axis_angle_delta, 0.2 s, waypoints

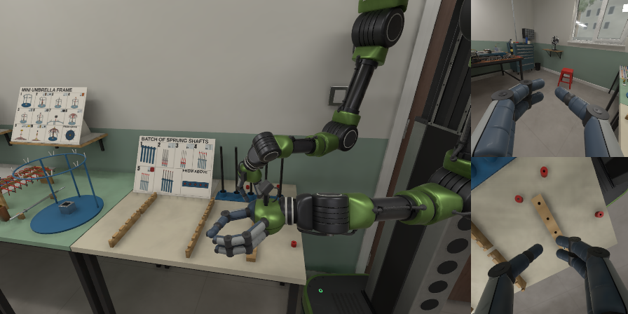R 517 -44 876, -7 -2 -100, -82 57 4, 20, tips 0 -19 145, 12 18 147, -12 17 146. L 604 332 1045, 87 49 -8, 49 -87 -3, 16, tips 0 17 146, 12 -16 147, -12 -16 146. Base. Camera 562 679 1364, 1 -92 -40, -100 -1 -2

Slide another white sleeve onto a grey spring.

right position: 0.0 4.8 -5.1; rotation: 0.32 -0.92 -0.22 2.2; gripper: 2.0; thumb: 0.0 -0.1 0.0; index: 0.0 0.0 0.0; middle: 0.0 0.0 0.0
left position: 0.0 0.0 0.0; gripper: 1.6; thumb: 0.0 0.0 0.0; index: 0.0 0.0 0.0; middle: 0.0 0.1 0.0
base: 0.0 0.0 0.0
